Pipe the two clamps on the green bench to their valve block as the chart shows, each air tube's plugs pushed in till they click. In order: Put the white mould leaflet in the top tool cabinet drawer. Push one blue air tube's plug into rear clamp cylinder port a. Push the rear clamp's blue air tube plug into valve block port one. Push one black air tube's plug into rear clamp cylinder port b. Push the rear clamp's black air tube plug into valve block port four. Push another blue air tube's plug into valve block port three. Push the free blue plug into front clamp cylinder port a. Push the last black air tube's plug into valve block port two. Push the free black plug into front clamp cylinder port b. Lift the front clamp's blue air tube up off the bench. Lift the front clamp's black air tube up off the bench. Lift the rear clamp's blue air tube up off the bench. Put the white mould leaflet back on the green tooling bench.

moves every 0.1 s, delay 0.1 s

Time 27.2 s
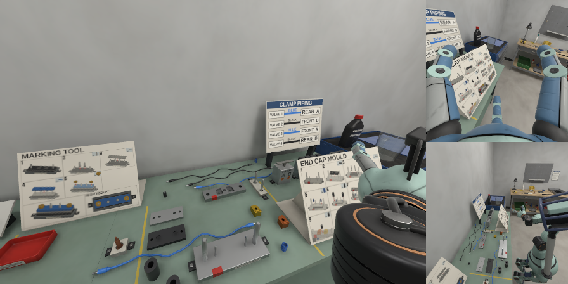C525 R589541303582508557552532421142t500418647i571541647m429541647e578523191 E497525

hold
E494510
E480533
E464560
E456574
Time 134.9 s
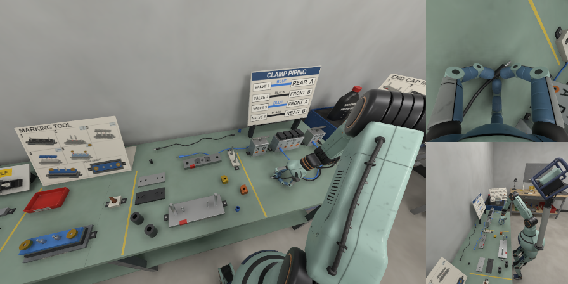C545 R584665350445583506469472591011t500487632i512507633m488506633e587540310 E485545

Rt500499500m505498500
Rt500499500i499499500m501500500
Rt500503498i495497498m504497497
Ri494497497m504497496
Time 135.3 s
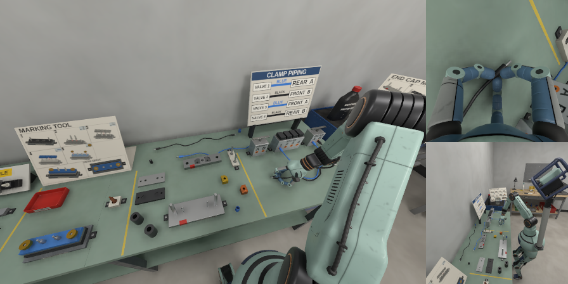C545 R584665350445583507469472591010t500487632i513507632m491506633e587541310 E485545

hold
Rt500504498
Ri495497498m505496495
R500500500t500505497i495497498m506496495
R500495500i495497498m507495494
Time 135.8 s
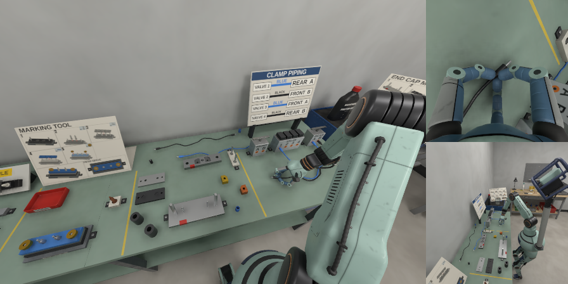C545 R584665350445583507469472591006t500488633i509505630m491506633e587541310 E485545

R500489500t500506496i495497498m508495494
R500482500
R499478500t500506496
R499485500
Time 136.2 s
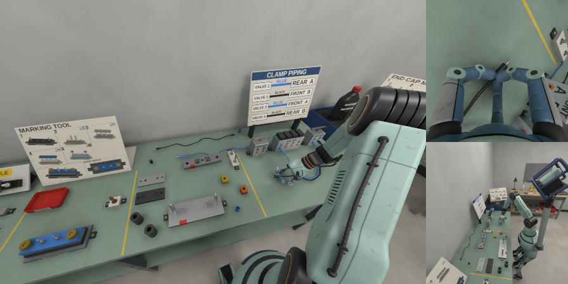C545 R584660350445583507469472591003t500489632i505503628m491507633e585536307 E485545

R500495500
hold
hold
R511494504500508501500
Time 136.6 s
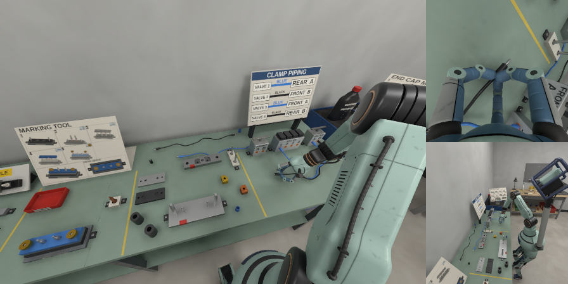C545 R584657350445583507469472591003t500489632i505503628m491507633e584535306 E485545

R522488509500515501500
R527486511501518501500
R527486512501518500500
R526487512500518500500
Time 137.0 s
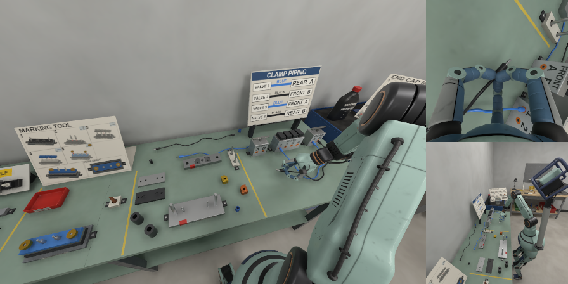C545 R592653354446582517486472595003t500489632i505503628m491507633e587534303 E485545

R526488513500519501500
R526491513501519501500
R526494513501518500500
R526497514501518500500
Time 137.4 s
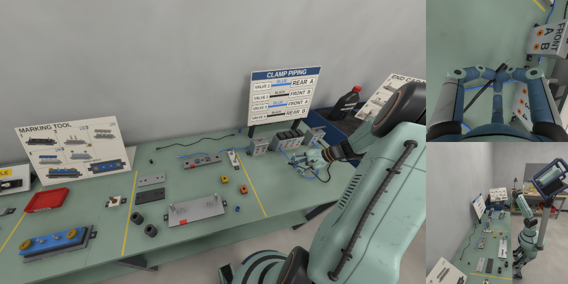C545 R605648360453582533516472595003t500489632i505503628m491507633e590533300 E485545

R526500515501518501500
R525503516501518501500
R526506517502519500500
R525510517502519500500t500506496i497499499m508493493
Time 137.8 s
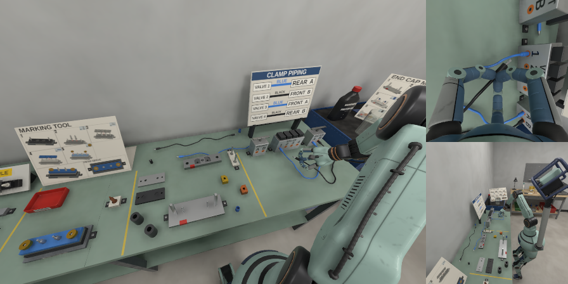C545 R616648368462581545541471587003t500489632i505503628m491507633e594536300 E485545

R524512517502518501500t500507496i496498499m509493493
R524513518502518501500t500508495i495497498m510492492
R525514518502519500500t500509495i495497497m511492491
R523514518502518500500t500509494
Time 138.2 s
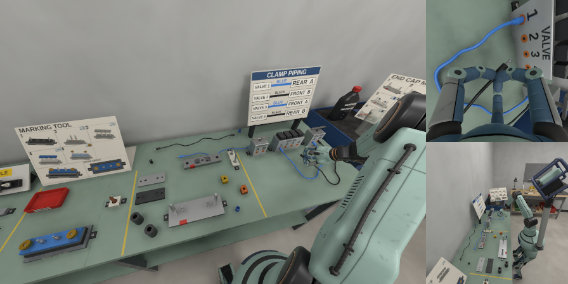C545 R627654376475580555563470572002t500489633i505503629m491507633e597541303 E485545

R521513517501516500500i495497496m512491490
R512508512501510500500
R503502506
Rt500508495i496498498m510492492
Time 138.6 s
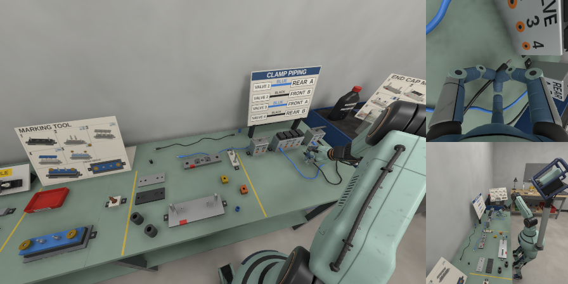C545 R635658381485579560575470559002t500490633i505503628m492507633e599545305 E485545

Rt500507496i497499499m508493493
R500500500
Ri497498499m509493493
R500500501
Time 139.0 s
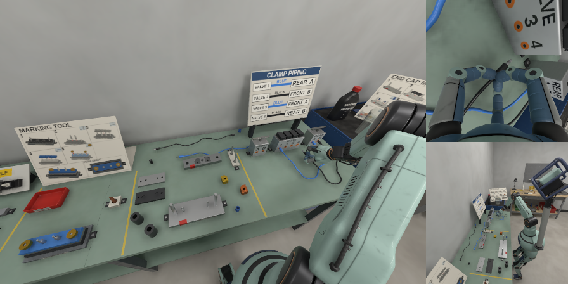C545 R635658382486579560576470558002t500490633i505503629m492507634e599545306 E485545

R497499509498501499500
R494498517497502499500
R492497522496502499500
R493498521496502499500
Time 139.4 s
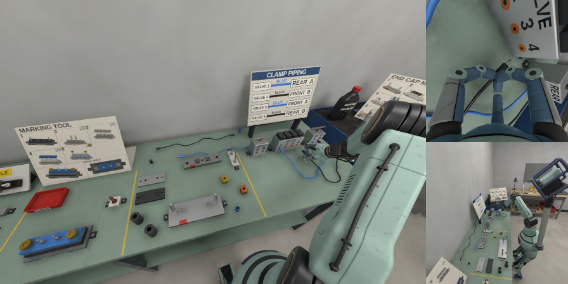C545 R633658387487581558576471558002t500490633i505503629m492507634e596545308 E485545

R495499516
R497500509
R499500506
R500501505
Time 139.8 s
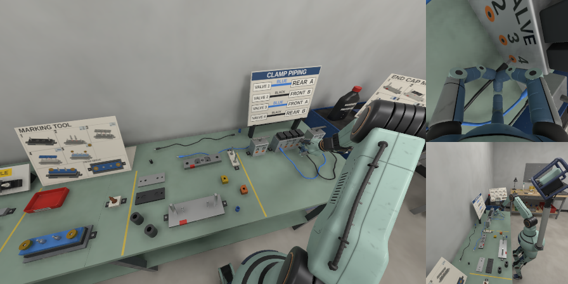C545 R631657393489582556577472557002t500490633i505503629m492507634e595547311 E485545

R501502504
R501502504
hold
Rt500508495i496498498m510492492
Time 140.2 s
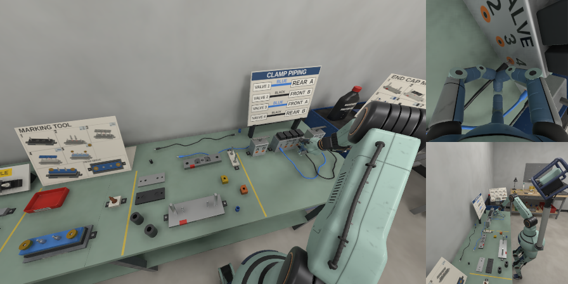C545 R632658394489582556577472557002t500490633i505503629m492507634e595548312 E485545

Rt500509494i495497497m511492491
Ri494497496m512491490
Rt500510493i493496495m513490489
R498500503503500501500t500511492i492496494m514490488
R498499505506500501500
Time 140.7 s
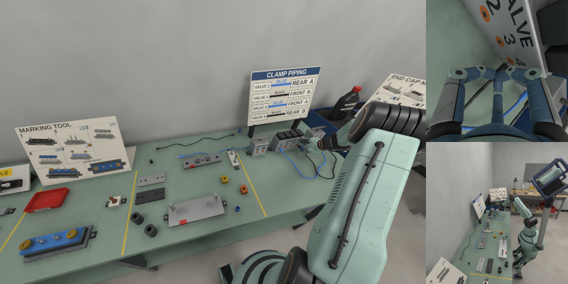C545 R631658395488581557577471557001t500490634i504503629m492507634e595548312 E485545

R498499507508500502500
R497499508510500502500
R497499508510500502500
R498499510507500501500
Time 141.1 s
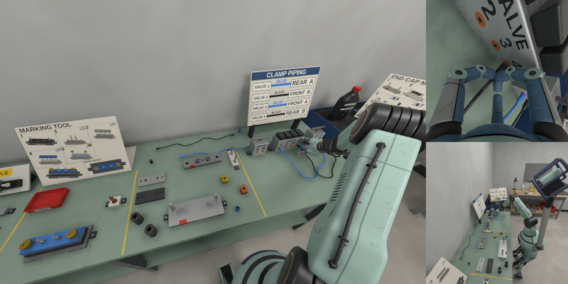C545 R631657397487573567578466553001t500490633i504502629m491506634e596549312 E485545

R497500511504500501500
R497500511
hold
hold
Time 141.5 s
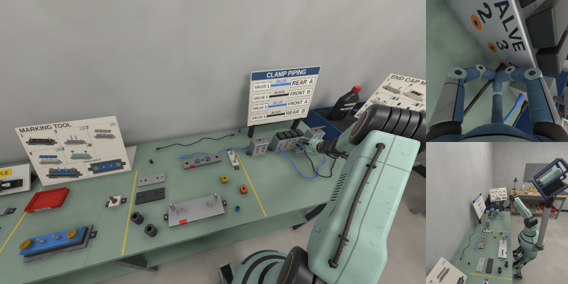C545 R630657398486571569578466552002t500489633i504502629m491506634e597550312 E485545

R499500506
R500500502
R500500500
R500500498
R500500498
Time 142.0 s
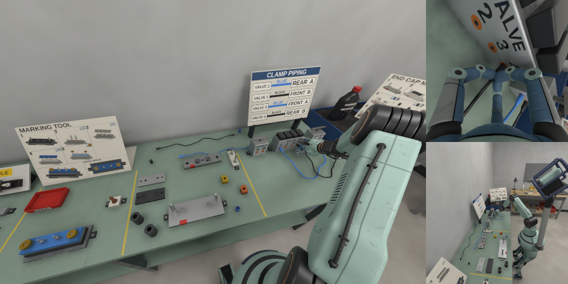C545 R631657397486571569578465551001t500490634i504502629m491506634e597549311 E485545

Rt500510493i494496496m513491489
Rt500509494i495497497m512492490
Rt500510493i494496496m513491489
Ri493496495
Rt500506494i497498497m509493491
Rt500498497i505503501m500498496
Rt500492499i510506503m494502498
Rt500492500i511506504m492502499
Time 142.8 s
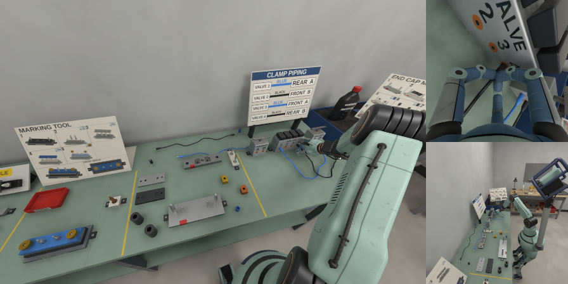C545 R631657397486571569578465551003t500489632i506503629m491507633e597549311 E485545

Rt500493500i508504502m492503500
Rt500498500i504502501m496502500
Rm499501500
hold
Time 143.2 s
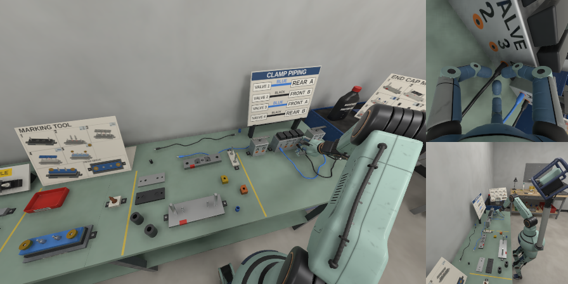C545 R631657397486571569578465551020t500482632i515509632m484509632e597549311 E485545

hold
R502497494t500497500i503502500m498501500
R503492489t500496500m497502500
R503478487i503502500
R503464487t500498500m498501500
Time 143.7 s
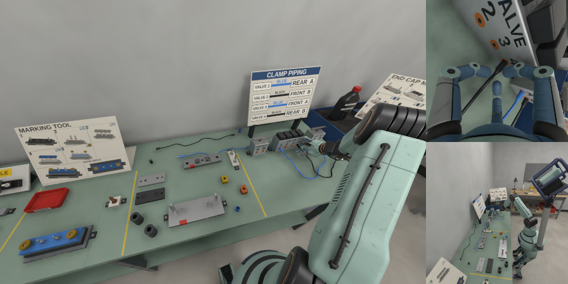C545 R631656394486571569578465551024t500480633i517510633m483510632e597548309 E485545

R501458487
R498460488499499500500t500498500i502501500m498501500
R490463491498497499500
R480468494497495499500t500498500i502501500m498501500
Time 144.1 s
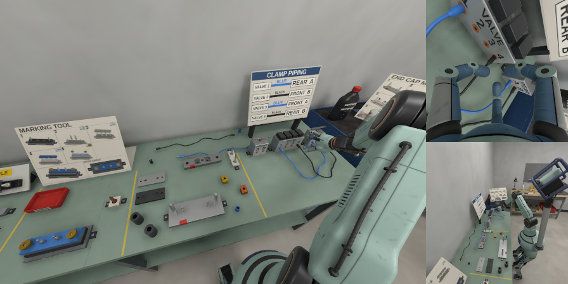C545 R632639389486571569578465552028t500478632i519511633m481511632e593536302 E485545

R465476497495492499500
R454483500494489498500t500499500i501501500m499501500
R448489501495488498500t500499500
R447493501496488498500
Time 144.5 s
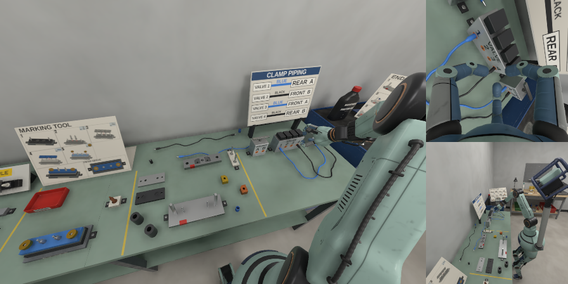C545 R615628387480576562569467564033t500476632i521512633m479512632e580526297 E485545

R446496501497488499500
R446497502497488499500
R446499502498487499500
R445499501498487499500
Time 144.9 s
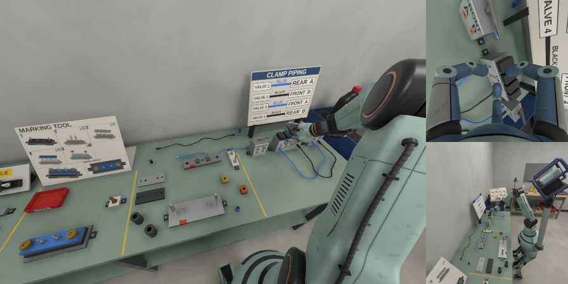C545 R591626387472579554556468576034t500475632i521512633m479513632e570522296 E485545

R446500501498487499500
R445500501499487499500
R445500501499487499500
R444500501499487499500
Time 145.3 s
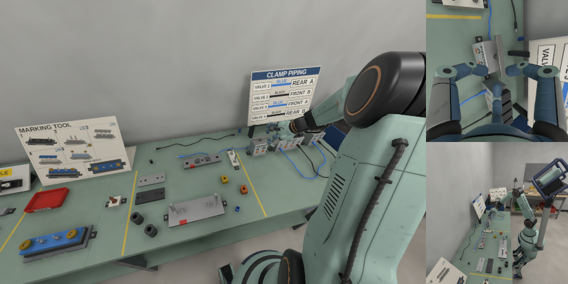C545 R567627387464581546540469586034t500475632i521512633m479513632e562521296 E485545

R445500501499487499500
R445500501498487500500
R445500501498488500500
R446500501499488499500
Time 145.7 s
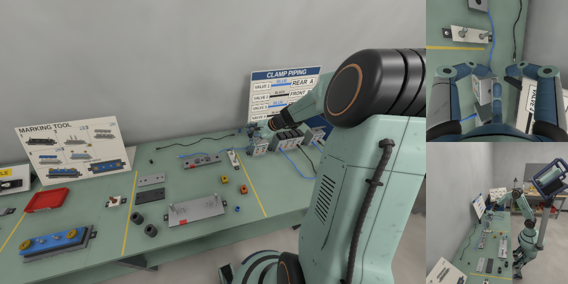C545 R546626387458582538524470592034t500475632i521512633m479513632e556521297 E485545

R445500501499487499500
R445500501499487499500
R445500502499487499500
R445500501499487499500
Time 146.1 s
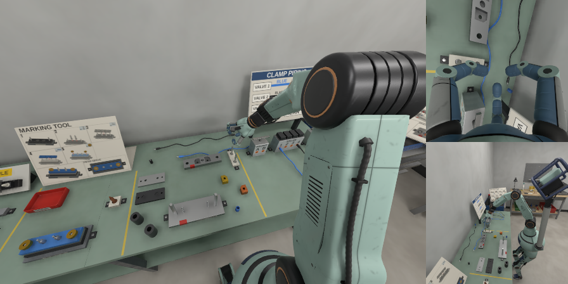C545 R519627387453584527503471596034t500475632i521512633m479513632e547523301 E485545

R445501501499488500500
R446503501499488500500
R449508501499488500500
R450512501499487500500
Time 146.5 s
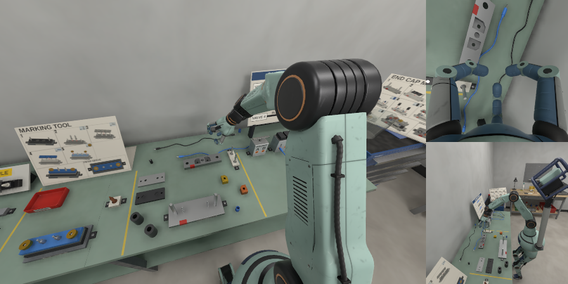C545 R496628388451585516485473595034t500475632i521512633m479513632e538528306 E485545

R452517501500487501500
R455523501500487502500
R459530501500487502500
R462537501500487502500
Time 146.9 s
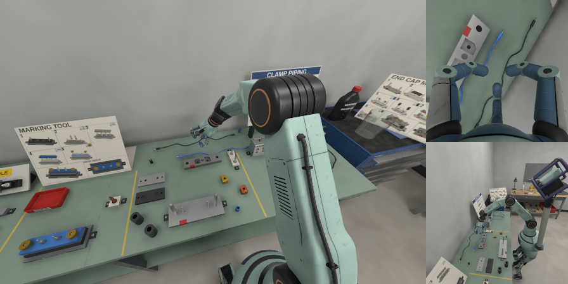C545 R476636388448585505467474591034t500475632i521512633m479513632e529538315 E485545

R464540501501488503500
R468538500501489503500
R480525500500493502500
R492510500
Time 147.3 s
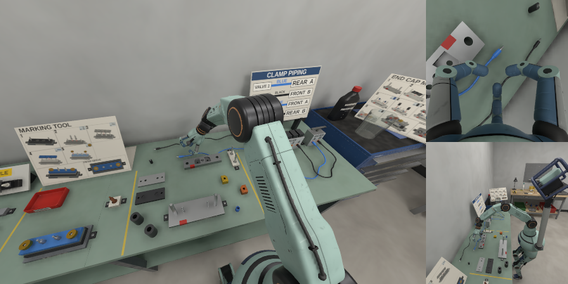C545 R461652387445583496452473584034t500475632i521512633m479513632e522552323 E485545

hold
hold
hold
hold
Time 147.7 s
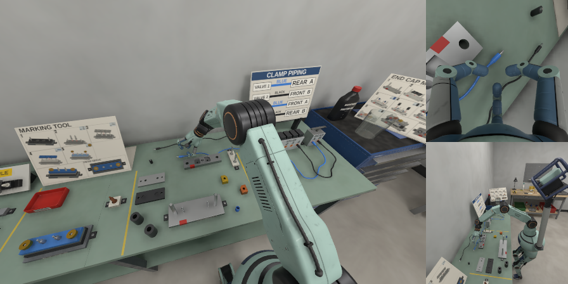C545 R460653387445583496452472583034t500475632i521512633m479513632e522552323 E485545

R492504499500507498500t500501500i499499500m501499500
R484507498500515496500m500499500
R481508497500517495500t500503499i496497498m504497498
R481508497500517494500t500503500i498499500m502499500
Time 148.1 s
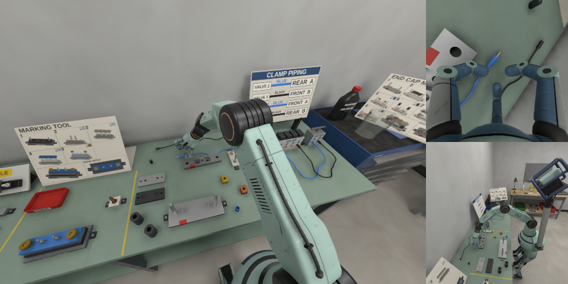C545 R455656387449586504465475590031t500476632i520511632m479512632e518551321 E485545

R481508497499517494500t500503499i496498498m504498498
R483509497499516495500t500499501i500500501m499501501
R488512498500511497500t500502499i495497498m504497498
R494514500501505499500t500499501i501500501m499501501
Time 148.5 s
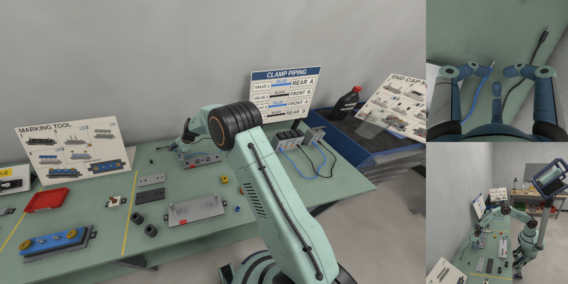C545 R449661386457589513484478596026t500478632i517510632m482511632e511552318 E485545

R498513503t500501500i501501501m500500501
R498511506500499500500
R497505511500497501500
R496502515501495503500
